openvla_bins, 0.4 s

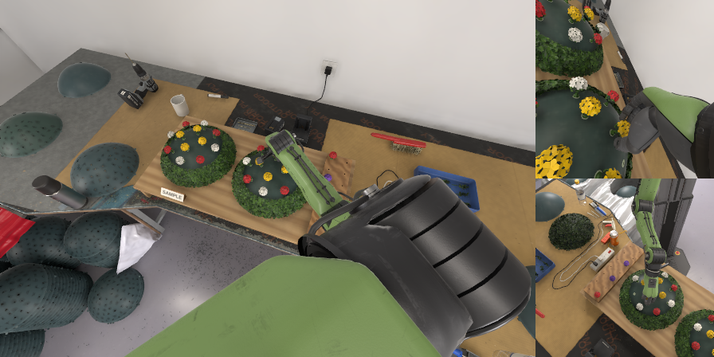R 34 -97 875, 21 43 88, -34 -81 48, 33, tips 15 23 125, 24 70 126, 6 71 126, -10 40 64. Head -33 60. Camera 939, 0 -50 -87

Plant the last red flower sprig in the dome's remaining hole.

128 126 126 128 128 128 111 128 127 128 128 129 128 128 129 128 128 128 129 128 128
